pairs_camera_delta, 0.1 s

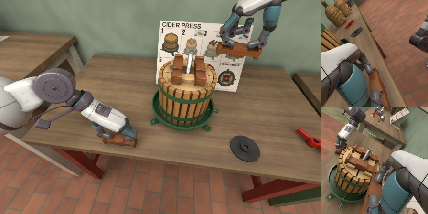R 241 -185 431, -2 69 73, -97 -18 15, 20, tips 24 30 134, 27 84 136, 9 56 79. L -152 112 509, 2 64 77, -99 -9 10, 31, tips 24 -23 134, 25 -93 136, 9 -55 93. Base. Camera 504, 0 -65 -76

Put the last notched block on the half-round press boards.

R: position x=-62 y=-14 z=-8 rotation rx=-0.5 ry=-2.1 rz=-0.9 grip=-15 thumb thumb_x=+1 thumb_y=+15 thumb_z=-6 index index_x=+2 index_y=-15 index_z=-6 middle middle_x=+0 middle_y=+0 middle_z=+0 | L: position x=+0 y=+0 z=+0 rotation rx=+0.0 ry=+0.0 rz=-0.1 grip=+1 thumb thumb_x=+0 thumb_y=+0 thumb_z=+0 index index_x=+0 index_y=+0 index_z=+0 middle middle_x=+0 middle_y=+0 middle_z=+0 | base forward=+0 left=+0 turn_left=+0.0
